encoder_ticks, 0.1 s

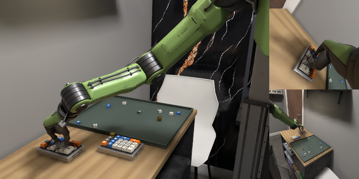R joints 7 42 74 -86 64, 377 -587 53, -31 -8 -95, 21 -98 2, 12, tips 15 28 124, 15 65 126, 7 44 70, -10 41 64. Torso joints 769. Base. Camera 886 102 500, -76 -57 -31, -60 80 1
2130,2529,2885,1068,2779,12,15,28,124,15,65,126,7,44,70,-10,41,64,769,0,0,2048

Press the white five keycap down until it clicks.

2147,2524,2871,1053,2763,11,15,29,124,15,65,126,7,44,71,-10,41,65,770,0,0,2048
